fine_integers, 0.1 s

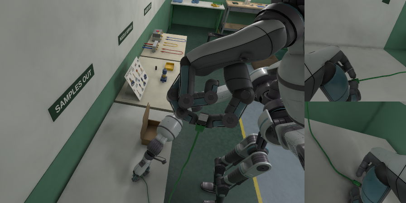R 726 363 -2, 0 1 -100, 67 74 1, 16, tips 24 32 133, 26 84 134, 9 54 93. L 554 727 957, 5 70 -71, -100 8 1, 1, tips 24 -44 133, 27 -73 135, 9 -56 79. Base. Camera 603 927 1166, 11 -75 -65, -98 -19 6
72602,36347,-177,11289,29298,129,1648,2394,3209,13291,2561,8390,13411,866,5404,9308,55378,72669,95741,-16854,18300,7013,69,2378,-4355,13285,2685,-7315,13467,882,-5612,7895,0,0,0

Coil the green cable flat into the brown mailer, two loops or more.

72603,36285,-696,11298,29295,21,1693,2375,3180,13362,2511,8511,13501,868,5405,9319,55470,72745,95734,-16858,18304,7011,0,2580,-5455,12762,2902,-6329,12888,884,-5621,7896,5,-12,-3
